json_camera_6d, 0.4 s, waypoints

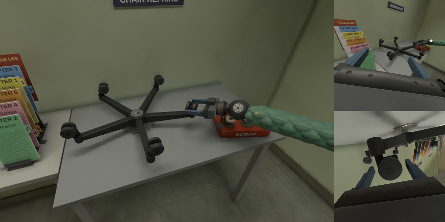R 118 -22 784, -88 -9 47, -44 55 -71, 85. L -560 86 322, 45 -48 75, 88 37 -29, 110. Base. Head -12 37. Camera 598, 0 -80 -61
{"right": {"position": [0.118, -0.022, 0.784], "rotation": [0.198, 0.832, 0.518, -0.436, 0.548, -0.713], "gripper": 0.085}, "left": {"position": [-0.560, 0.086, 0.322], "rotation": [0.141, -0.793, -0.593, 0.882, 0.373, -0.289], "gripper": 0.110}, "base": [0.000, 0.000, 0.000], "head": [-0.208, 0.647]}

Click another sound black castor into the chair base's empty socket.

{"right": {"position": [0.155, -0.047, 0.742], "rotation": [0.201, 0.835, 0.513, -0.440, 0.544, -0.714], "gripper": 0.085}, "left": {"position": [-0.561, 0.086, 0.323], "rotation": [0.141, -0.792, -0.594, 0.882, 0.374, -0.289], "gripper": 0.110}, "base": [0.000, 0.001, 0.000], "head": [-0.208, 0.647]}
